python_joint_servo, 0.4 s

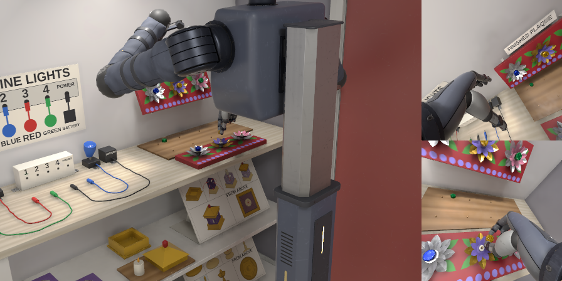R joints 15 54 -47 122 9 -72 95, 459 -244 81, 14 22 -97, 86 -51 0, 7, tips 15 32 124, 16 63 125, 7 45 63, -10 43 56, -22 42 51. L joints 68 8 -57 92 31 -101 59, 590 -17 314, 0 0 -100, -100 0 0, 96, tips 15 12 123, 21 -106 124, 4 -106 125, -13 -107 122, -28 -104 102. Torso joints 787. Base. Camera -789 971 683, 69 -64 -35, -69 -73 -2
right.servo_j([0.259, 0.941, -0.823, 2.127, 0.153, -1.261, 1.661])
right.gripper.move(0.007)
right.move_thumb(0.015, 0.032, 0.124)
right.move_index(0.016, 0.063, 0.125)
right.move_middle(0.007, 0.045, 0.063)
right.move_ring(-0.010, 0.043, 0.056)
right.move_little(-0.022, 0.042, 0.051)
left.servo_j([1.184, 0.144, -1.003, 1.602, 0.534, -1.771, 1.026])
left.gripper.move(0.096)
left.move_thumb(0.015, 0.012, 0.123)
left.move_index(0.021, -0.106, 0.124)
left.move_middle(0.004, -0.106, 0.125)
left.move_ring(-0.013, -0.107, 0.122)
left.move_little(-0.028, -0.104, 0.102)
torso.move(0.787)
base.move(0.000, 0.000, 0.000)

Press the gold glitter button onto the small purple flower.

right.servo_j([0.224, 0.906, -0.847, 2.123, 0.090, -1.266, 1.684])
right.gripper.move(0.000)
right.move_thumb(0.016, 0.040, 0.122)
right.move_index(0.017, 0.055, 0.123)
right.move_middle(0.006, 0.045, 0.063)
right.move_little(-0.022, 0.042, 0.050)
base.move(0.000, 0.000, -0.001)
